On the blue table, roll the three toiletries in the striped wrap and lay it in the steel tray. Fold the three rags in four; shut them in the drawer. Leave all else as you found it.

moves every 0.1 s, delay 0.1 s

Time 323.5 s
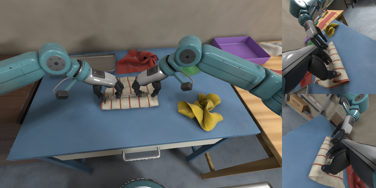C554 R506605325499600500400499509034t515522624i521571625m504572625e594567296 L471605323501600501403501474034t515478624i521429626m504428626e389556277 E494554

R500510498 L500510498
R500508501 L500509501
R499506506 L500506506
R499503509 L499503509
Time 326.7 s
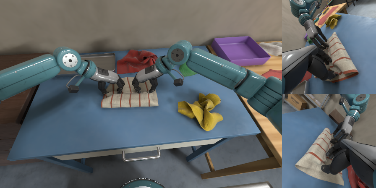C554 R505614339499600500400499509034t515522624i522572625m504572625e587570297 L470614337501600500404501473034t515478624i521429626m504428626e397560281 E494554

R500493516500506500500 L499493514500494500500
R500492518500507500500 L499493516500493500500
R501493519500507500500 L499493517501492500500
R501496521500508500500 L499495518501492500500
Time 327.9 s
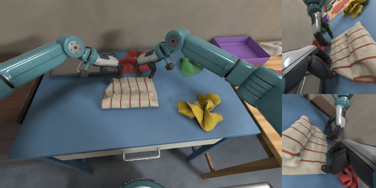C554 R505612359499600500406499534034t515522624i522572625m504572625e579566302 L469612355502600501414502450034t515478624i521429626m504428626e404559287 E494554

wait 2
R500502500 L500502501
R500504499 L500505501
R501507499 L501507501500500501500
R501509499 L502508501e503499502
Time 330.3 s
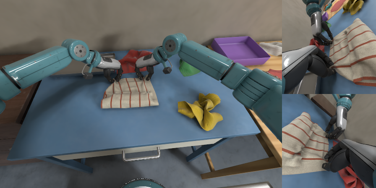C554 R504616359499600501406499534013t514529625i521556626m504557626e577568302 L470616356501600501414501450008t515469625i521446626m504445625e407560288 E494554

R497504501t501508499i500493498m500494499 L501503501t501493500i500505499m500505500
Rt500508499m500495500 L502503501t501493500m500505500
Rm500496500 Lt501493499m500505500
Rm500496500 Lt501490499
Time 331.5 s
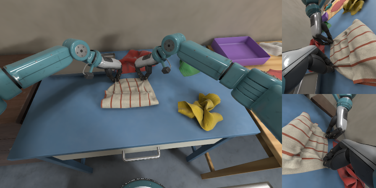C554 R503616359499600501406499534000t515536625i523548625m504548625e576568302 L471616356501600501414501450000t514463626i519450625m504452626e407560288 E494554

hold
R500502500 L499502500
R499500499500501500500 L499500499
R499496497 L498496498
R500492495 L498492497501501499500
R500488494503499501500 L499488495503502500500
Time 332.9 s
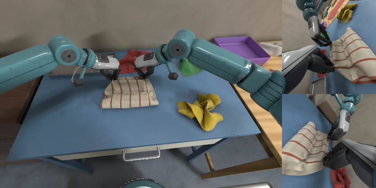C554 R503604350497598521403492523000t515537625i522548625m504548625e588567299 L471604348500598522408509461000t514463626i519450625m504452626e396556282 E494554

R501494485509496500500 L502493485508505502500
R502495485509496500500 L502495485509505502500
R502496485509496499500 L501497485509504502500
R502497485509495499500 L501497485509504502500
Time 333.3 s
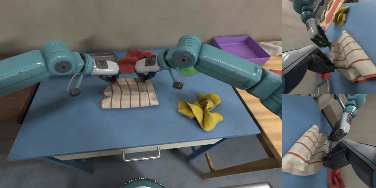C554 R504601344495594534402489516000t515537625i522548625m504548625e593567296 L472601342498594535406510468000t514463626i519450625m505452626e391556278 E494554

R501498484509495499500 L501498484508504503500
R501499483509496499500 L502499483508504503500e492500492
R502501482509496499500 L502501482509504503500
R502502482509496499500 L501502482509504503500
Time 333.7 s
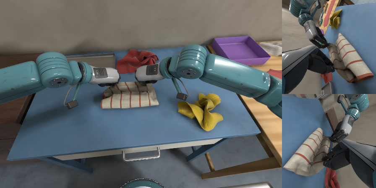C554 R504600338494588546401489508000t515537624i522548625m504549625e597568293 L472600335497588547404510475000t514463626i519450625m505452626e387556274 E494554

R502503482508496499500 L502503482508504503500
R502505483507497499500 L502505483506503503500
R502507484505498499500 L502507484505503502500
R501506487504499499500 L501506487504502501500
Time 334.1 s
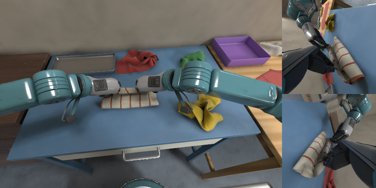C554 R505601330493583556401490502000t515537624i522548625m504549625e601571288 L473601328496583556402509481000t514463626i519450625m505452626e385559270 E494554

R500505490502499499500 L500505490502501501500
hold
hold
R500500500500500500500
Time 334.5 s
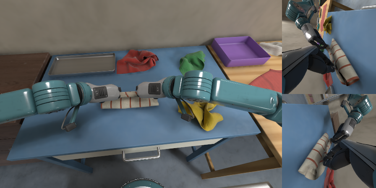C554 R505603327493581558400491500000t515537624i522548625m504549625e602573286 L473603325496581558402508483000t514463626i519450625m505452626e384562268 E494554

L500500500
hold
L500500500501500500500
hold
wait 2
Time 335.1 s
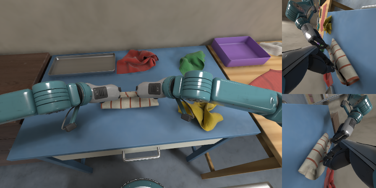C554 R505603327493581558400491500000t515537624i522548625m504549625e602573286 L473603325496581559402508483000t514463626i519450625m505452626e384562268 E494554

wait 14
R501501498 L500501498499500500500
R501502496 L501502496
R501502494499501500500 L501504494498499499500
R501503492498501500500 L501505492498499499500
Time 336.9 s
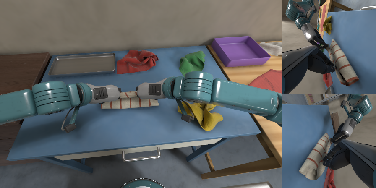C554 R505603326493581558400491500000t515537624i522548625m504549625e602574286 L473603324496581558402508483000t514463626i519450625m505452626e384562267 E494554

R501503492497500500500 L500505492498499499500
R501504491497500500500 L500505492497499500500
R501504492496500500500 L501505492496500500500
R501505492496500500500 L501505492495500499500
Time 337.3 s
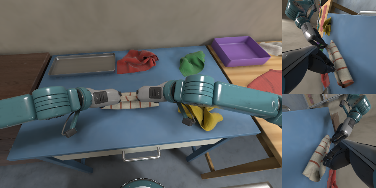C554 R505605323493583555400491501000t515537624i522548625m504549625e603574285 L473605321496583555402509481000t514463626i519450625m505452626e383563266 E494554

R501504494496500499500 L500504494496500499500
R501503496497500499500 L500503495497500500500
R500501498
hold
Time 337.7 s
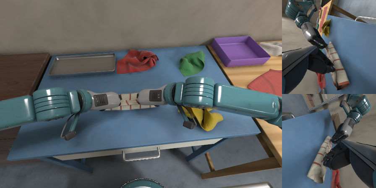C554 R506606320494586551400492502000t515537624i522548625m504549625e603574285 L474607318497586551402508480000t514463626i519450625m505452626e383563266 E494554

hold
hold
hold
R500500499499500500500 L500500498499500500500
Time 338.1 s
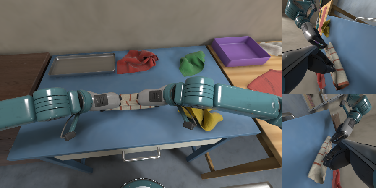C554 R506606320494586550400492502000t515537624i522548625m504549625e603575284 L474607317497586550402508480000t514463626i519450625m505452626e383563266 E494554

R501501497 L500500497
R501501495498501500500 L501500495499500499500
R501502494e502498500 L501500493498500499500
R500501493498500500500 L501500493
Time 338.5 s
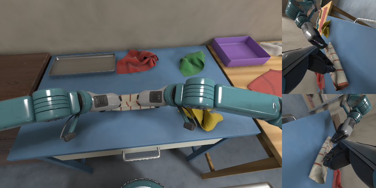C554 R506607319494587549400492503000t515537624i522548625m504549625e603575284 L474607316497587549402508480000t514463626i519450625m505452626e383563266 E494554

R501501493498500500500 L501501493498500500500
R501502494497500500500 L501502493497500500500
R501503494497500500500 L500502493497500500500
R500503494497500500500 L500502494497500500500
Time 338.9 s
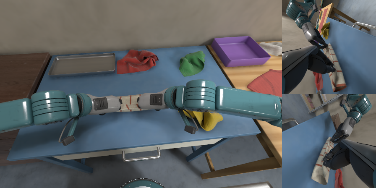C554 R506608316494588546400492503000t515537624i522548625m504549625e604574284 L474608313498589546402508480000t514463626i519450625m505452626e383564265 E494554

R500503494497500500500 L500503494497500499500
R500503495 L501503495
R501502496498500499500 L501502496498500500500
hold
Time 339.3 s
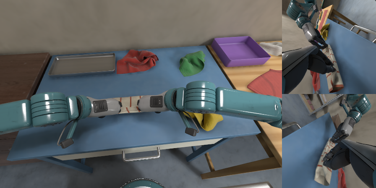C554 R506609313494590543400492503000t515537624i522548625m504549625e604575284 L474609310498590543402508479000t514463626i519450625m505452626e383564265 E494554

R500500499 L500500500
hold
hold
Rt502512496i498494498m500498499 L499500500t503484495i501509497m500503498
R501499500t501502498i499506500m500508500 L498499499t502496497i502497500m499493499
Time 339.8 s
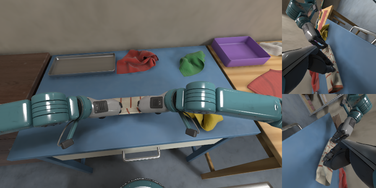C554 R506609312495591542400493504000t515537624i522548625m504549625e604574284 L474609310498591542402508479000t514463626i519450625m505452626e383564265 E494554

R502499500t501490500i499518501m500517501 L498499499t501510499i502482502m499481500
R502499500t501485500i500521501m500521501 L498499499t501515499i500480501m500477501
R502499499t500485501i500518500m500515500 L498499499t500516500i500482499m500484500
R502499499499499500500t500492500i500509499 L498499499t500509499i500491498
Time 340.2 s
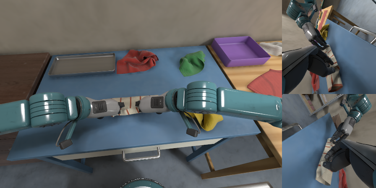C554 R507609312495591542400493503019t516530624i521563626m504564626e604574283 L474609310498591542402507479018t515469625i521437627m504435626e382563264 E494554

R502499500 L498499499t500503500
R502499500 L498499499
R502499500 L498499499499500500500
R502499500
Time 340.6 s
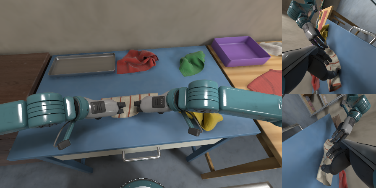C554 R508608312494591541400493503034t515522624i522572625m504571625e605573283 L473608309498591542402508479034t515478624i521429625m504428625e381563264 E494554

L499500500
hold
hold
hold
R500496500498500500500 L500495500499500500500
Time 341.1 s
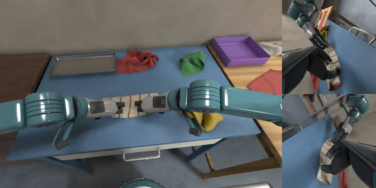C554 R508608312494591541400493503034t515522624i522572625m504571625e606573283 L472608309498591541402507479034t515478625i521428625m504428625e381562263 E494554

R499492500496500500500 L500491501497500500500
R499488502494501500500 L500487503494500499500
R499486504492501499500 L499486505492500499500
R499488510490500499500 L499487510490500499500
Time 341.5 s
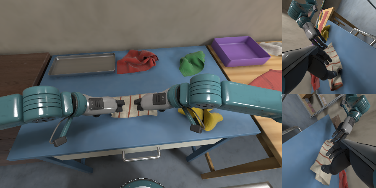C554 R508605312495593536400493504034t515522624i522572625m504571625e605571285 L472605309499593537402507479034t515478625i521428625m504428625e381560265 E494554

R497491515489500499500 L499491515488500499500
R497494518488500499500 L498494519488500499500e507487515
R497497519488499499500 L498497519488500499500
R497500519489498499500 L498501519489501499500
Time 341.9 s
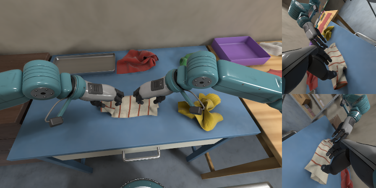C554 R507601317496598521400495505034t515522624i522572625m504571625e602567291 L472601314500598522403505478034t515478625i521428625m504428625e383554270 E494554

R497503519490498499500 L499504519490502499500
R497505516492498499500 L498505516492502499500
R498504512494499499500 L499503511494502500500
L499502505497501500500
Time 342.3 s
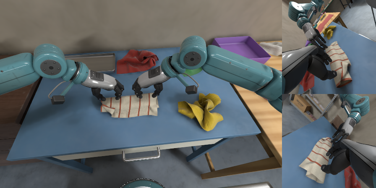C554 R506602324497600506400497502034t515522624i522572625m504571625e596566295 L471602321502600507402503480034t515478625i521428625m504428625e387554275 E494554

R500500502 L500500502
R500500500
hold
Rt500497500i500503500m500504500
R500500500499502501500t500491500i500509500m500509500 L500501498503500501500
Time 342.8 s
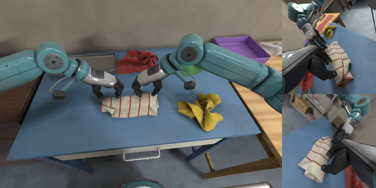C554 R506603326498600503400498502034t515522624i522572625m504571625e595566296 L471602323502600504402502481034t515478625i521428625m504428625e389554277 E494554

R500500500499504501500t500486500i500513500m500514500 L501503495507500501500
R500499499499507502500t500483500i500516500m500516500 L502504491512500501500
R500498499498509503500t500485500i500514500m500514500 L502505488515500501500
R500498499498510503500 L502505487517500502500
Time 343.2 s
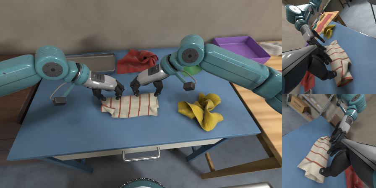C554 R506602325496600502400496508062t515509624i522585625m504586625e596566295 L471603321500599514402503481034t515478625i521428625m504428625e387554274 E494554

R501499500498511503500 L502505488516500502500
R501499500498512503500 L502505489515500501500
R500499500498513504500 L501506490513500501500
R499499499498514504500 L500508493510500501500
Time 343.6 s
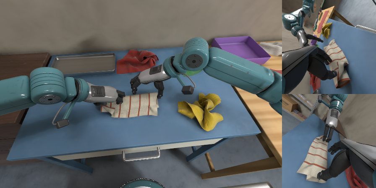C554 R506602325492600500403492524080t515499624i522594625m504594625e598567293 L472605317498593537402505482034t515478625i521428625m504428625e383558269 E494554

R500499499498515504500 L500509495507500501500
R500499500498516504500 L499508495506500501500
R500500499497516504500 L497507495505500501500e496503492
R499500499497516503500 L493506495503500500500
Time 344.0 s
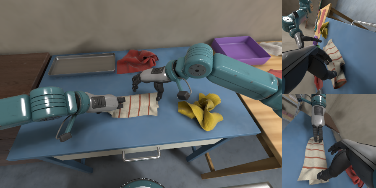C554 R505601325486599500412488545080t515499624i522594625m504594625e600570290 L472608315497588548402506482034t515478625i521428625m504428625e382562265 E494554

R499500500497516503500 L490505495
R498500500497516503500 L489505495
R499500500497515503500 L489503495
R499500500497515503500e497506498 L490503495
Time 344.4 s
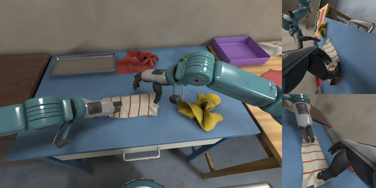C554 R505601325481598499426486565080t515499624i522594625m504594625e600573288 L468611313497586550402507482034t515478625i521428625m504428625e379562261 E494554

R499501500497516503500 L490503495
R499501499496516502500 L489503495
R499501500496516502500 L489503495
R499501500496516503500 L488503495
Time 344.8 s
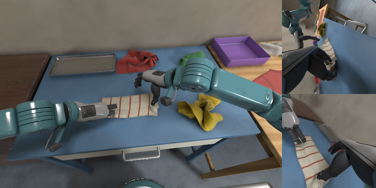C554 R504602325477597499443487581080t515499624i522594625m504594625e598576287 L464612311497587550402507483034t515478625i521428625m504428625e376560256 E494554

R499501500496515503500 L489503496
R499500500497513502500 L491503497
R499501500498509501500 L494502498
R499501500499505501500 L497501498
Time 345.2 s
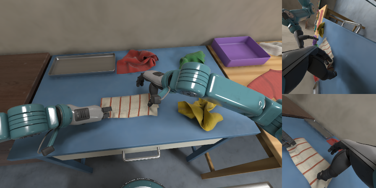C554 R504602325473596499463490592080t515499624i522594625m504594625e595580286 L459613309497587550402507482034t515478625i521428625m504428625e373558252 E494554

L499500499
hold
hold
hold
R500500499499501500500 L499496501498498498500t500502500i500498500m500498500
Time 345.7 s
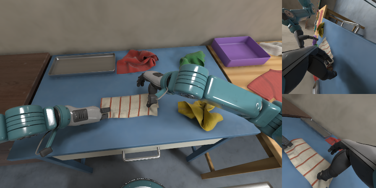C554 R504602325472596500467491594080t515499624i522594625m504594625e594581286 L459614308497587550402507482034t515478625i521428625m504428625e373558251 E494554

L499492502495496496500t500508500i500492500m500492500
R500499500498503500500 L499488503492493493500t500513500i500487500m500487500
R500500500497504500500 L498485504490491491500t500517500i500484500m500484500
R499500500497504500500 L498483504490490490500t500516500i500485500m500485500
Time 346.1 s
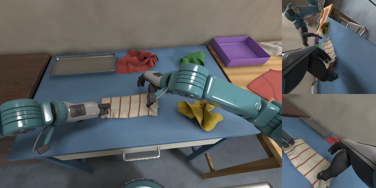C554 R504602325472596498470493595080t515499624i522594625m504594625e593582286 L458610309500591542404512474054t515487625i521418625m504418625e372556251 E494554

R499500500498504500500 L499484504490489490500
R499499500499503501500 L502488505491488491500
R500500500499502501500 L504492507492486492500
L505495507493485493500
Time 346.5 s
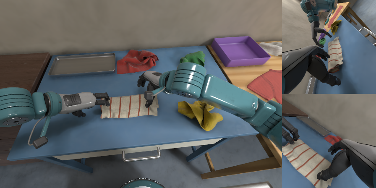C554 R503602325471596497475495597080t515499624i522594625m504594625e591582287 L459604310507595530412520456079t515501625i521406625m504406625e372554251 E494554

R500500500500501500500 L506495507493485493500
R500500500500502500500 L506495507493486493500
L506495507493486493500
R500500500499501501500 L506495507493485493500
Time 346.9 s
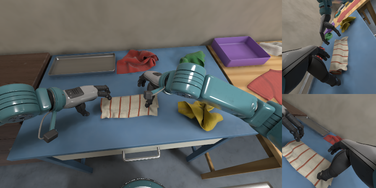C554 R503602325470595497477496597080t515499624i522594625m504594625e591583287 L461602313511597521426522436080t515501625i521406625m504406625e373557253 E494554

R499500500499501501500 L506495507493485493500
L506496507493485493500e506505509
R500500500500501500500 L506496507493485493500
R500500500500502500500 L507498507493485494500
